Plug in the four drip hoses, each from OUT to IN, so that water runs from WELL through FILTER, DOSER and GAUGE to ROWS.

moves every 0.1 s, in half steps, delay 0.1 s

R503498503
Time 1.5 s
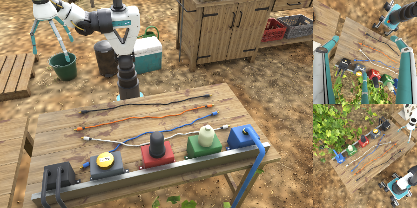C544 R386624468500600500598500517175t500404700i583548700m417548700e330570534

R502492506e503488510
R502476506e516458529
R502456508498500501500e530426544
R502438508e540408547
R502432506e541404543
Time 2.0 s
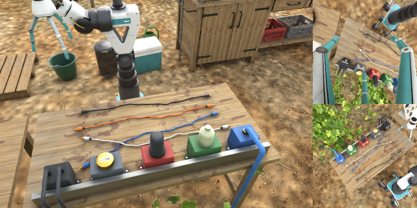C544 R386620468500600500598500517175t500404700i583548700m417548700e332564538

R502434501e536410534
R502438499e532416527
R502444499e528422519
R502448499e520430513
R502458499500500500500e509440504
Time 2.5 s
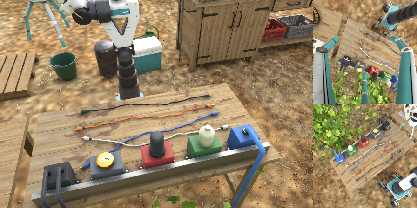C544 R386607468500600500598500517175t500404700i583548700m417548700e341544546

R502474499e501460498
hold
hold
hold
R503496503
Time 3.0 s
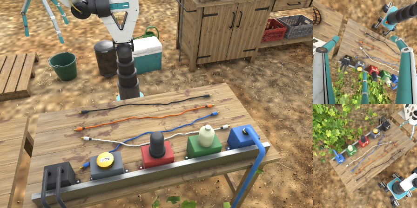C544 R386603468500600500598500517175t500404700i583548700m417548700e343536546

hold
hold
B500502500
B499510501
B499522503
B498535506
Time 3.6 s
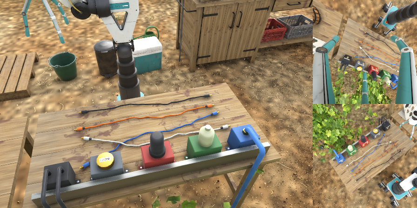C544 R388603468501600500598499518175t500404700i583548700m417548700e344536547

B497547507
B496556508
B495561509
B495563510
B496562510
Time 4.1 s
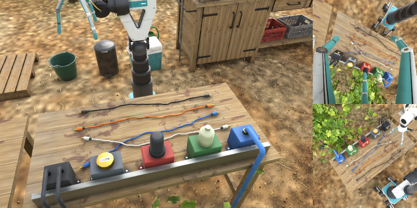C544 R422603474500600500598500521175t500404700i583548700m417548700e372535551

B496558509
B496552508
B497544507
B498534505
B498523504
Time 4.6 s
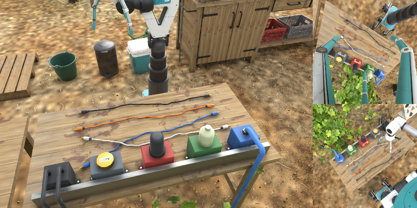C544 R453603481500600500597500524175t500404700i583548700m417548700e401536556

hold
hold
hold
hold
hold
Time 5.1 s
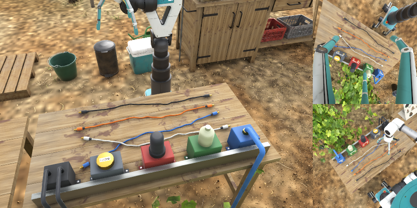C544 R455603481500600500597500524175t500404700i583548700m417548700e406537557

hold
hold
hold
hold
hold
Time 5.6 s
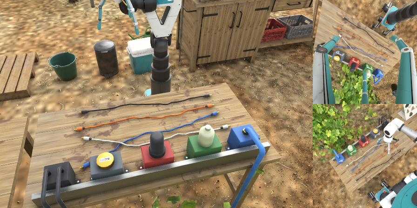C544 R457603482500600500597500524175t500404700i583548700m417548700e407536557

hold
hold
hold
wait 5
R503498503
hold
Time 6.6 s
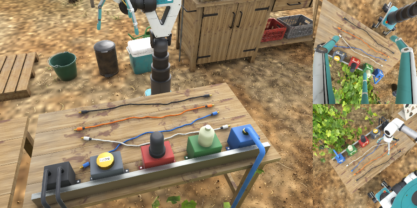C544 R456603482500600500597500524175t500404700i583548700m417548700e407536557

hold
R499498502
R492498502499498496500
R481498499498494494500e475512507
R470500498497492490500e466518511
R462504496496488486500e457522516
R453508494494486485500e445530519
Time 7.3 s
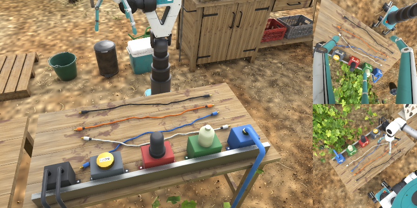C544 R453603481504600499596496527175t500404700i583548700m417548700e404537558

R445512494493482481500e437538521
R438518494490478480500e430546523
R434526493489476476500e424556525
R431534491487472475500e417566524
R433542491486468471500e415576523
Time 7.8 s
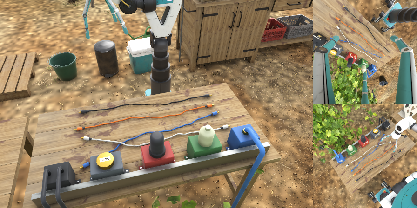C544 R442607479519598495590485541175t500404700i583548700m417548700e392545563

R437554490482464470500e413588521
R444564490479460466500e414598519
R453576488474458466500e415610515
R467584486472454464500e419622507
R488594485468452465500e427632499
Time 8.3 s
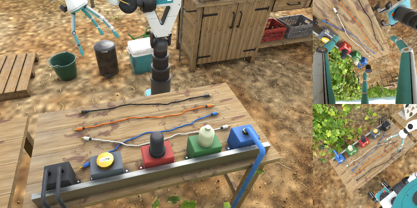C544 R431619476544589490570473566175t500404700i583548700m417548700e374562568

R508602483463448464500e435642489
R531608483459446463500e445648482
R555608481455444464500
R579608479453442463500
R601606475449444464500
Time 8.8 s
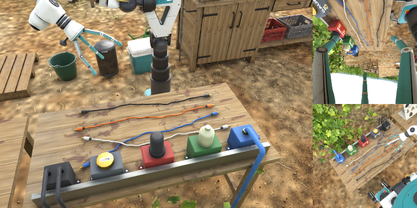C544 R436640472569571490533481593175t500404700i583548700m417548700e361590566

R616602471449446464500
R628598468448450466500e516648421
R639596463448454468500e534640410
R649594460451456472500e549626404
R659592461452460476500e563608396
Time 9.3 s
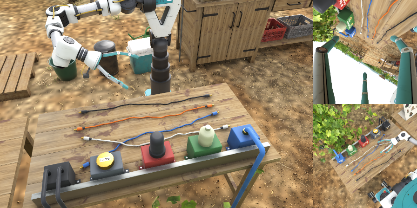C544 R462660465587549498495513599175t500404700i583548700m417548700e362622551

R665592466453462479500e575594393
R672590470454462483500e585576392
R677588479453462488500e595564392
R679582489452462492500e604550393
R680576499451460496500e609536398
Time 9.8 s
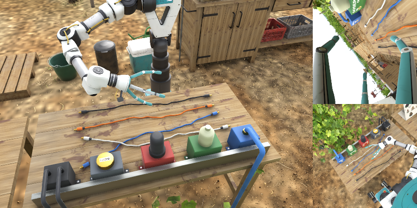C544 R496678459592538510472546584175t500404700i583548700m417548700e378641529

R676568509450460499500e613522403
R668564517451460501500e614508409
R659558521449460501500e615498417
R645554525449460503500e614488424
R633550524450460505500e610480433
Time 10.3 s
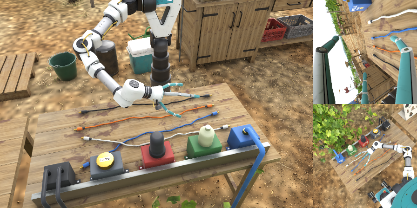C544 R531693462588542523452571552175t500404700i583548700m417548700e402646508

R618546524450462507500e605476443
R605540521452464507500e601470450
R593536521454464506500e592468459
R579532518456466508500e588464464
R566528515460470507500e577468471
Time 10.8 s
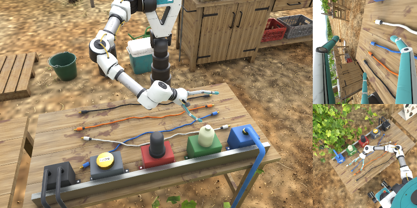C544 R554703467578554530441580511175t500404700i583548700m417548700e424641496

R555522510465474507500e567470478
R546518508469478506500e559474482
R537514507474480505500e550478487
R528510505478484504500e542482489
R520508505484488502500e529488494
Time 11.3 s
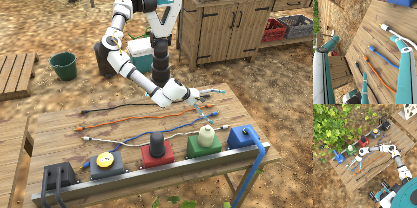C544 R563709468571564530438576482175t500404700i583548700m417548700e438634491

R513504503
R509502502494496502500
hold
hold
hold
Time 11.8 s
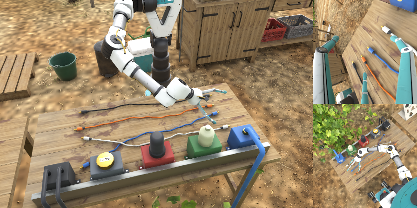C544 R566710468569567529438574474175t500404700i583548700m417548700e442632491

hold
hold
R501496504
R502496506
hold
R503496505
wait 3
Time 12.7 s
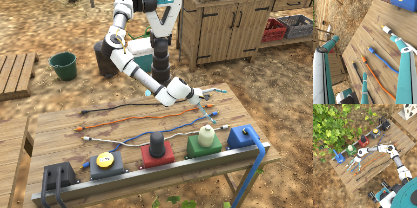C544 R566710469569567529438574474175t500404700i583548700m417548700e442632491

R494516500t500502500i499499500m501499500
R489534497t500507500i494497500m506497500
R491552498t500512500i490494500m510494500
R501556502t500511500i490495500m510495500
R508550506t500511500i491495500m509495500
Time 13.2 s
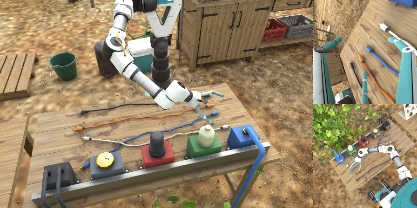C544 R564715468569567529438574474159t500415700i574543700m426543700e442635491

R510536506t500511500i491495500m509495500
R507520504t500511500i491494500m509494500
Rt500511500i491494500m509494500
R503502503t500511500i491494500m509494500
Rt500511500i490495500m510495500
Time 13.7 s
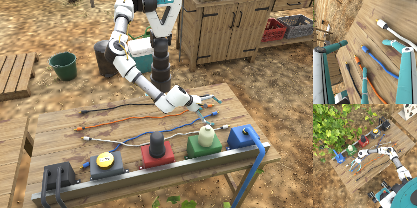C544 R566722468569567529438574474123t500433700i560534700m440534700e444640492

Rt500511500i490495500m510495500
Rt500511500i490495500m510495500
Rt500511500i490494500m510494500
Rt500512500i490494500m510494500
Rt500512500i490494500m510494500
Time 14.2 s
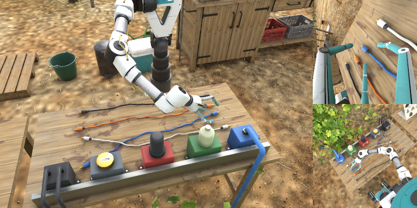C544 R566722469569567529438574474086t500452700i543525700m457525700e445640492

Rt500512500i490494500m510494500
Rt500512500i489494500m511494500
Rt500513500i489494500m511494500
Rt500512500i489494500m511494500
Rt500506500i490494500m510494500
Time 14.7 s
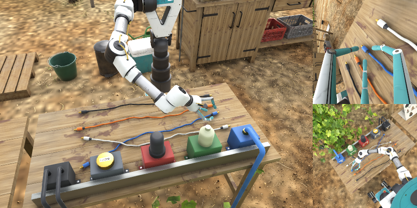C544 R566722469569567529438574474046t500473700i526516700m474515700e445640492

Rt500504500i495497500m505497500
R501502504t500505500i495497500m505497500
R506516507t500504499i496497499m504497499
R511532511t500508498i490494497m510494497
R515536510t500502499i498499499m502499499
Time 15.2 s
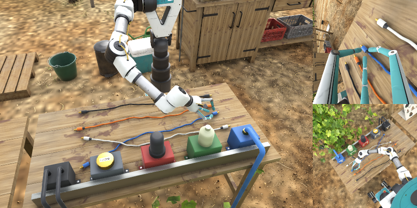C544 R566723469569567529438574474024t500482699i516509699m484509699e445641492

R515532508t500499501i501501501m498501501
R510524506
R505516505i502501501
hold
Ri503504501m500504501
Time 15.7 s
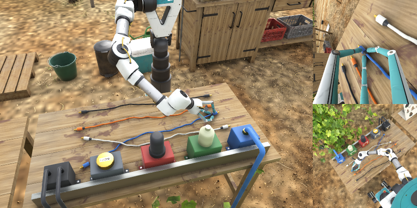C544 R568728470569567529439575474020t500482700i514506698m485505699e448645493

R501508504i502504502
Ri497501501m504502501
hold
Ri496501501m504501501
Ri496501501m504501501
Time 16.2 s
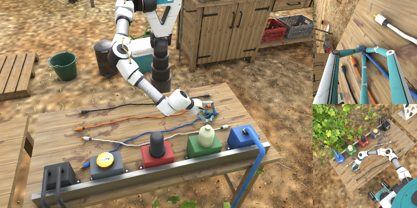C544 R568729470569567529439575474016t500481700i512504699m488503699e448646493

Ri496501501m504501501
Rt500504499i497502500m503502500
Rt500508497i492499497m508499497
Rt500510497i490497496m510498496
hold
Rm510497497
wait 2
R501500504
R501492504
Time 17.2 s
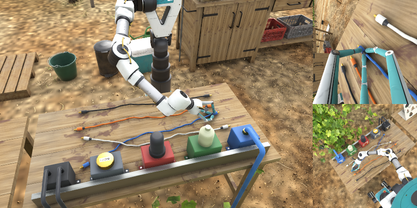C544 R568729470569566529439575474013t500483699i510503699m490503699e448646493

R501476504
R501460504
R501462502t500505499i489495496m510495496
Rt500504499m511495495
hold
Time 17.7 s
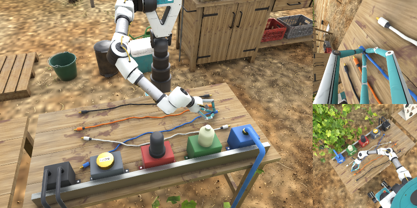C544 R568724470569567529438574474011t500486699i510504699m490504699e446643493

hold
hold
R499488502501508498500
R494478502501516496500e467488499
R488472501502528493500
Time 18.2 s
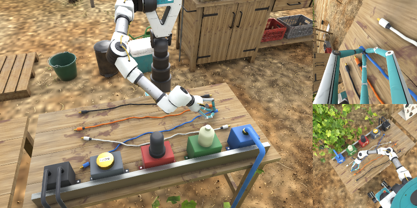C544 R568723470569567528438575475011t500485699i510504699m490504699e446642492

R483474498503538489500
R479478497503546487500
R476482496502548483500
R476484494502548483500
R476488494502548483500
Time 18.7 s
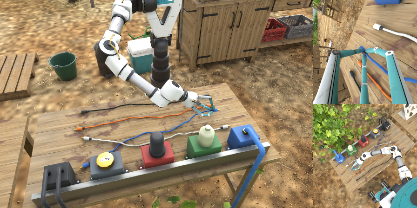C544 R565718468579561510440579492011t500485699i510504699m490503699e431640494

R475488492500548485500
R475492492498550486500
R477492490497550488500
R478494489497550490500
R479492485496550493500e494492500
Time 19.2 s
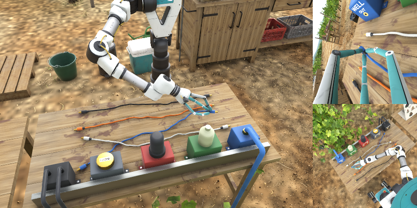C544 R560716464583552481449585512011t500485699i510504699m490503699e420643498

R479494485497550495500t500503499i488495495m512496496e503494497
R481496482497552497500
R480496480499552498500
R481496476501552502500
R481498474501552504500
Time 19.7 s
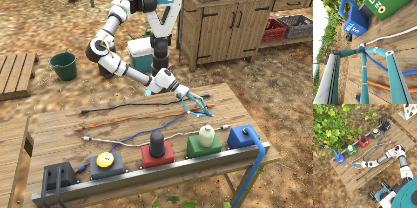C544 R555715458573548452460588527011t500485699i510504699m490503699e422641497

R484500471503552505500
R486502471506552507500
R489502466506550507500
R490502461508550508500
R494504456508550506500
